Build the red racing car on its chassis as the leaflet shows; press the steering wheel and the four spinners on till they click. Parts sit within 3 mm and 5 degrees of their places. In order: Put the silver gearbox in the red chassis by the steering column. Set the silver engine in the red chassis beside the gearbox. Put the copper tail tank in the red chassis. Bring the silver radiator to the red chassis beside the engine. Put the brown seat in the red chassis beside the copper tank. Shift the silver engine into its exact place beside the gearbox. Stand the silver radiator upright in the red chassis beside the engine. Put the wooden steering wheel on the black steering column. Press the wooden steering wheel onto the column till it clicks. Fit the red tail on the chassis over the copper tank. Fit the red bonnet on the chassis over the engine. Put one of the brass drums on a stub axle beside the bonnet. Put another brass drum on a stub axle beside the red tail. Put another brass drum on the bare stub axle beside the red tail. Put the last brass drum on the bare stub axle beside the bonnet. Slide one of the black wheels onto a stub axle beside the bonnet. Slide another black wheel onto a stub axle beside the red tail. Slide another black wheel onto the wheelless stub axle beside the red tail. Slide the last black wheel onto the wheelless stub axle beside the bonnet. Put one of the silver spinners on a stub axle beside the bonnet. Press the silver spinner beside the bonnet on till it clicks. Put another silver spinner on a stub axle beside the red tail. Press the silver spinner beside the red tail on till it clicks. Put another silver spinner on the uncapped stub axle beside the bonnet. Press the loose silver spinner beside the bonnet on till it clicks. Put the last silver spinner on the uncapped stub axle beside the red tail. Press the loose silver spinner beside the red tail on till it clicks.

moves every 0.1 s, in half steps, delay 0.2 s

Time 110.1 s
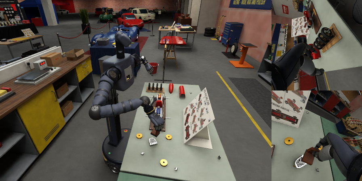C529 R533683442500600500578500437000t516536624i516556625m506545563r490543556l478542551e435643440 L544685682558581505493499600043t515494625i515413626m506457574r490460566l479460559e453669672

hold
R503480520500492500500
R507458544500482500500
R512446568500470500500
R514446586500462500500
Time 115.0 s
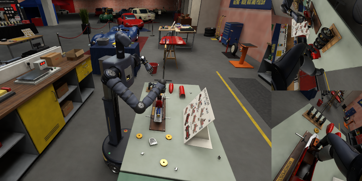C529 R553692564500600501518499598000t516536624i516556625m506545563r490543556l478542551e503665481 L544685682558581505493499600043t515494625i515413626m506457574r490460566l479460559e452669672

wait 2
Rt501507498i501493498
Rt501500500i500499500
Rt500498500i500501500
Rt500497500i500503500
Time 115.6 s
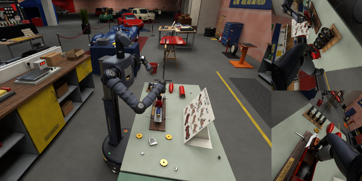C529 R553693564500600501518499598000t516536624i516556626m506545563r490543556l478542551e502665481 L544685682558581505493499600043t515494625i515413626m506457574r490460566l479460559e452669672

Rt500497500i500504500
Rt500495500i499507500m500500502r500499502l500499501
Rt500497500m500497504r500500504l501498505
Rm500499507r500499504l500499503
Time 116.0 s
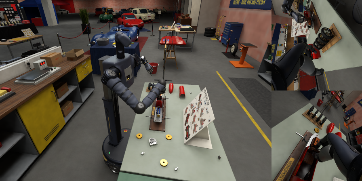C529 R553693564500600501518499598005t516532624i516559626m506545563r490543556l478542551e502665481 L544685682558581505493499600043t515494625i515413626m506457574r490460566l479460559e452669672

Ri500501500m500500504r501497504l501498506
Rm500500503r501498504
R500494500m500500502r500498504
R500484500m500500502r500500502l500500502
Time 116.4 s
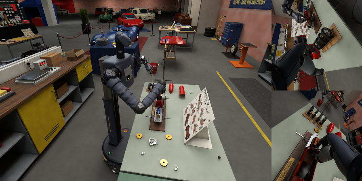C529 R553693564500600501518499598009t515530624i515564626m506543569r490540561l478540556e502665481 L544685682558581505493499600043t515494625i515413626m506457574r490460566l479460559e452669672

R500474500m500500502r500500502
R500466500m500500502
R500454500m500500502r500500502e518472496
R500440500m500500502
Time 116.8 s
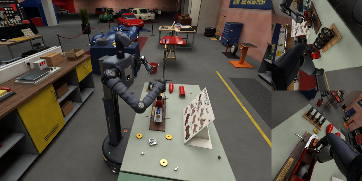C529 R553689564500600501518499598009t515530624i516564626m506543571r490540565l478539559e503664480 L544685682558581505493499600043t515494625i515413626m506457574r490460566l479460559e452669672

R500448500m500500502
R500474500
Rm500501501
Rm500501501
